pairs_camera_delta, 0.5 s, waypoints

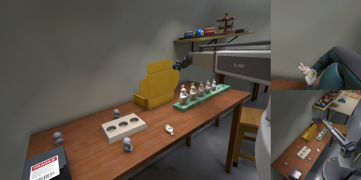R 313 -121 1138, -23 84 50, -17 -54 82, 28, tips 14 21 122, 23 64 123, 6 63 123, -8 29 64, -17 31 56. Base. Camera 415, -10 -94 -33

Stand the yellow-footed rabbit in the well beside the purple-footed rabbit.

position x=-2 y=+1 z=+1 rotation rx=-0.1 ry=+0.0 rz=-0.1 grip=-15 thumb thumb_x=+2 thumb_y=+20 thumb_z=-5 index index_x=-1 index_y=-10 index_z=-2 middle middle_x=+0 middle_y=-7 middle_z=-3 ring ring_x=+0 ring_y=+0 ring_z=-1 little little_x=+0 little_y=+0 little_z=+1 | base forward=-39 left=-14 turn_left=+0.0
